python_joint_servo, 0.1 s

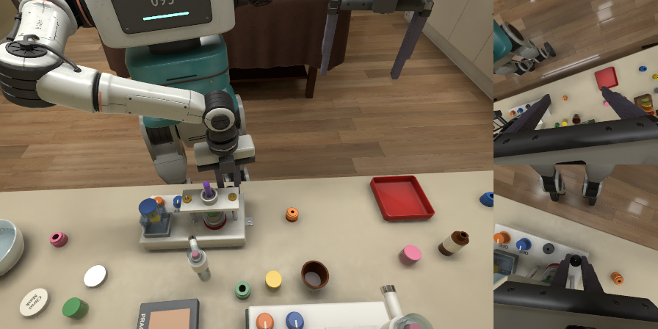R joints 91 -1 -111 85 -87 70 -92, 400 63 81, 0 0 -100, 4 100 0, 26. L joints 126 70 -100 108 109 -109 17, 379 361 362, 0 0 -100, 40 92 0, 128. Torso joints 400. Base. Camera 819 29 663, -64 13 -76, 24 97 -4
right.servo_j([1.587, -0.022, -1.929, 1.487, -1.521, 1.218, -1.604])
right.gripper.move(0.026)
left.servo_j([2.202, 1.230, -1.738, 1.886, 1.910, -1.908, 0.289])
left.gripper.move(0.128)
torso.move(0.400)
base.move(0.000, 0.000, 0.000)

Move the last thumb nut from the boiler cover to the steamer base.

right.servo_j([1.558, -0.037, -1.965, 1.457, -1.536, 1.181, -1.607])
right.gripper.move(0.016)
left.servo_j([2.198, 1.234, -1.740, 1.892, 1.906, -1.902, 0.290])
torso.move(0.403)
